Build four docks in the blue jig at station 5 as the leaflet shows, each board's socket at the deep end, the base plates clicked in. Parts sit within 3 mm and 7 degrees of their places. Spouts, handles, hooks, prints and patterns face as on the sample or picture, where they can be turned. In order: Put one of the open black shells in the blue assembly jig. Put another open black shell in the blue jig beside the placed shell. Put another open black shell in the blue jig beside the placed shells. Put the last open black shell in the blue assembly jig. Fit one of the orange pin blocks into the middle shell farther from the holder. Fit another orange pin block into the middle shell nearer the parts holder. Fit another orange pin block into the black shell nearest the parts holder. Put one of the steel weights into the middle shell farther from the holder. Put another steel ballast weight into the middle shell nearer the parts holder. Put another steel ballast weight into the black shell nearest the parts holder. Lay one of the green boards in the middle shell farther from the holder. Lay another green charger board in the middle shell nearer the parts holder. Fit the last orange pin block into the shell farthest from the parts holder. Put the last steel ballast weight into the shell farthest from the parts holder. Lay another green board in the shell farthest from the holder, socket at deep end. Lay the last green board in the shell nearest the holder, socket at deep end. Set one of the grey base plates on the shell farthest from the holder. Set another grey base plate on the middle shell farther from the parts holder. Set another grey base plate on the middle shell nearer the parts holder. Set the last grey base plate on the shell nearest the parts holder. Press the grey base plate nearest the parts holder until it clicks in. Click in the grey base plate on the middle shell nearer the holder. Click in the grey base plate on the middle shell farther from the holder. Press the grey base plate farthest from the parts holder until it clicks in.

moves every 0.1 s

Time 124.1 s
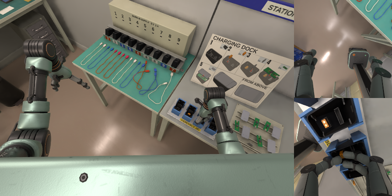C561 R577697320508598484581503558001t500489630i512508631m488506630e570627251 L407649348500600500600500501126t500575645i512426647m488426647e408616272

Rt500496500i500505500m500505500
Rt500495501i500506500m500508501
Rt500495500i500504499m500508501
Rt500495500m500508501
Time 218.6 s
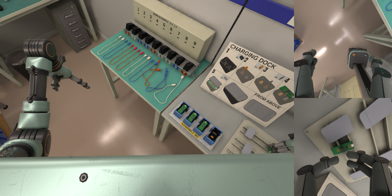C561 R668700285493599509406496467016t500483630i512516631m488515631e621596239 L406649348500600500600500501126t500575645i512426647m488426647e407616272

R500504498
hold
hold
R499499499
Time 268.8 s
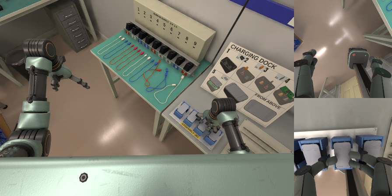C561 R577694312501600498570498429024t500479630i512520631m488520631e578626234 L407649348500600500600500501126t500575645i512426647m488426647e408616272

R500510500
R501508498
R501510498
R501512498
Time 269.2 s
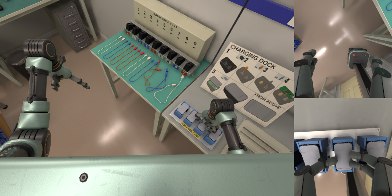C561 R577696314502600499570498429024t500479628i512520630m488520630e577626236 L407649348500600500600500501126t500575645i512426647m488426647e409616273

R501514498t500499502
R501515497
R502516497i500501502m500501502
Rt500502501i500499501m500499501
R502514497t500505500i500497500m500497500
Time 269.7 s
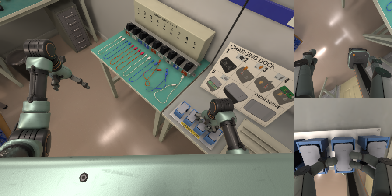C561 R578697315502600499570498429024t500480627i512521628m488521628e577627237 L407649349500600500600500501126t500575645i512426647m488426647e409616274

R502507497t500508499i500494500m500494500
R502500497t500511498i500491499m500491499
R503494496m500493499
R501489497t500503500i500496500m500496500
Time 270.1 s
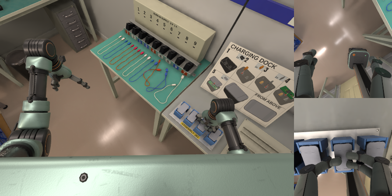C561 R577695313501600498570498429007t500490625i512513627m488513627e577626235 L406649348500600500600500501126t500575645i512426647m488426647e408615272

R500490497t500490505i500506504m500506504
hold
R500498498
hold
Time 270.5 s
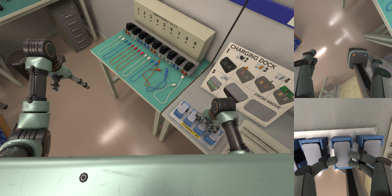C561 R577694313501600499570498429022t500480630i512519631m488519631e578626235 L407649348500600500600500501126t500575645i512426647m488426647e408616272

R500499500t500499500i500501500m500501500
R497495503
R492491508
R484491516
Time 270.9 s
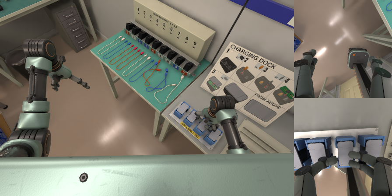C561 R575692315501600498570498429024t500479630i512520631m488520631e576626236 L406649348500600500600500501126t500575645i512426647m488426647e408615272

R477495522
R474499525
R478503522
R485508514
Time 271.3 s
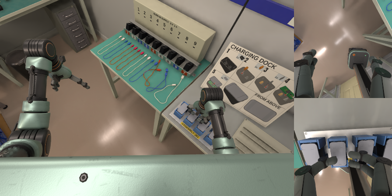C561 R567692324501600498570498429024t500479630i512520631m488520631e566628245 L407649348500600500600500501126t500575645i512426647m488426647e408616272

R493512507
R498511501
R500509499
R500508499
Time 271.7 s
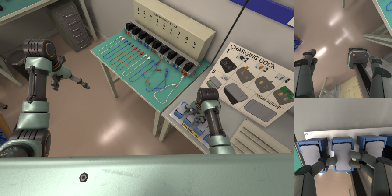C561 R564696326501600499570498429023t500479629i512520630m488520630e563628248 L407649348500600500600500501126t500575645i512426647m488426647e408616272

R500510499
R500512499
R501514498
R501515498
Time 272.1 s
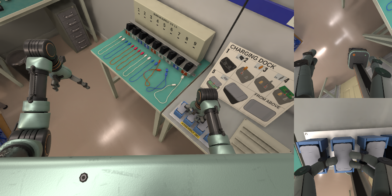C561 R565697328502600499570498429024t500480627i512521629m488521629e564628250 L407649349500600500600500501126t500575645i512426647m488426647e409616274

R501515498i500500501m500500501
R501515498t500503501i500498501m500498501
R501514498t500505500i500496500m500496500
R502507497t500508499i500493500m500493500
R502500497t500509498i500492499m500492499
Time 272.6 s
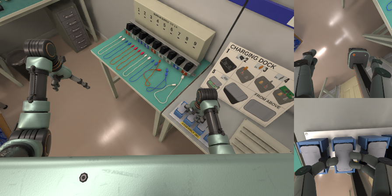C561 R565697327502600499570498429019t500483626i512519628m488519628e564628250 L407649348500600500600500501126t500575645i512426647m488426647e409616273

R502493497t500506499
R501488498t500501501i500497501m500497501
R500489497t500491505i500506504m500506504
Ri500506503
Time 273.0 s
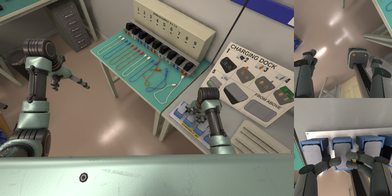C561 R564694326501600498570498429011t500486627i512515629m488515629e563628247 L406649348500600500600500501126t500575645i512426647m488426647e408615272

hold
hold
Rm500501500
Rt500499500
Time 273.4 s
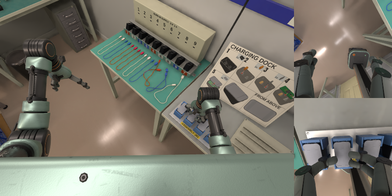C561 R564694326501600498570498429023t500479630i512519630m488520631e563628247 L407649348500600500600500501126t500575645i512426647m488426647e408616272

R501500500
hold
hold
hold
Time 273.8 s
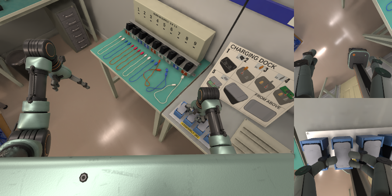C561 R564694326501600498570498429024t500479630i512519630m488520631e563628247 L407649348500600500600500501126t500575645i512426647m488426647e408616272

R496495503
R492490508
R483490516
R476494522
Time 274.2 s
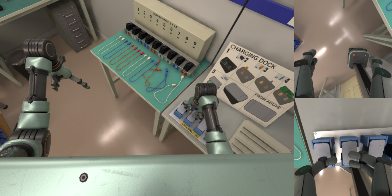C561 R561691330501600499570498429024t500479630i512519630m488520631e560628251 L406649348500600500600500501126t500575645i512426647m488426647e408616272

R474500523
R478503520501500500500
R485508514
R493512506
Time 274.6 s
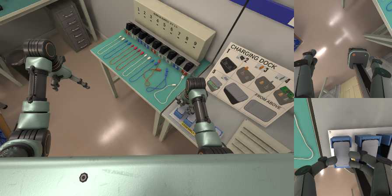C561 R552693338501600499570498429024t500479630i512519630m488520631e553626259 L407649348500600500600500501126t500575645i512426647m488426647e408616272

R498512501
R500509499
R501508499
R501510499
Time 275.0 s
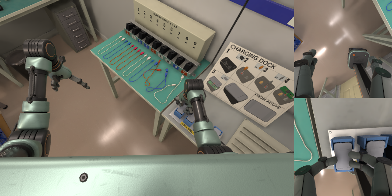C561 R551696339501600500570499429024t500479629i512520630m488520630e553626261 L407649348500600500600500501126t500575645i512426647m488426647e408616272

R501511499i500501501
R501513498
R502515498m500501501
R502515498t500501501i500499501m500499501
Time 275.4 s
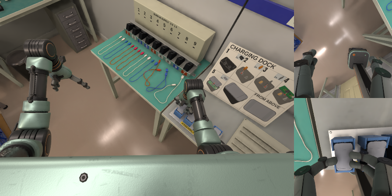C561 R552697341502600500570499429024t500480627i512521628m488521628e553626263 L407649349500600500600500501126t500575645i512426647m488426647e409616274

R502515498t500504500i500497501m500497501
R502514498t500507499i500494500m500494500
R502507497t500509498i500492499m500492499
R502500497
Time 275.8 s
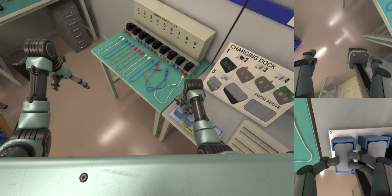C561 R552697340502600500570499429016t500484626i512517627m488518627e553626263 L407649348500600500600500501126t500575645i512426647m488426647e409616273

R502493497499500501500t500504500i500496500m500496500
R501488498t500499502i500500502m500499502
R501489497t500491504i500507503m500506503
Rm500506503
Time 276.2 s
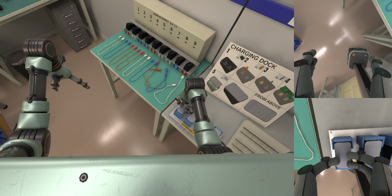C561 R551694339501600499570498429016t500483628i512517629m488517629e552626260 L407649348500600500600500501126t500575645i512426647m488426647e408616272

R500498498i500505502
hold
R501499500t500497501i500503501m500503501
R503492500t500489500i500511500m500511500
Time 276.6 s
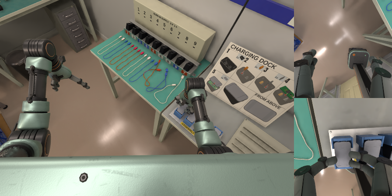C561 R551693339501600499570498429026t500478630i512521631m488521631e552626260 L407649348500600500600500501126t500575645i512426647m488426647e408615272

R506484499t500484506i500518508m500518508
R510473498t500486507i500514507
R514465498i500509506
R516459499
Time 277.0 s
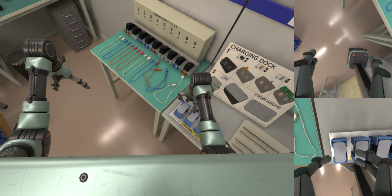C561 R555684338501600499570499429057t500463636i512537638m488537638e555627259 L407649348500600500600500501126t500575645i512426647m488426647e408616272

R516457500
R514463500
R511471500
R507481499t500499500
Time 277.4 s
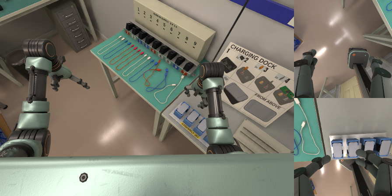C561 R560669339501600499570499429059t500462637i512538639m488538638e560626261 L406649348500600500600500501126t500575645i512426647m488426647e408616272

R504488499t500499501
R502495499
hold
hold
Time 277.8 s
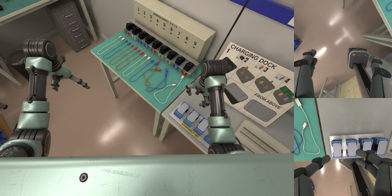C561 R562666339501600499570499429060t500461638i512538639m488538638e562626262 L407649348500600500600500501126t500575645i512426647m488426647e408616272

hold
hold
hold
hold
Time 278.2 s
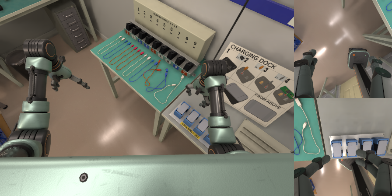C561 R561666339501600499570498429060t500461638i512538639m488538638e562626262 L407649348500600500600500501126t500575645i512426647m488426647e408616272

hold
hold
hold
hold
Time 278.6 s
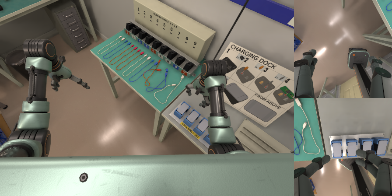C561 R561666339501600499570498429060t500461638i512538639m488538638e562626262 L407649348500600500600500501126t500575645i512426647m488426647e408616272

done
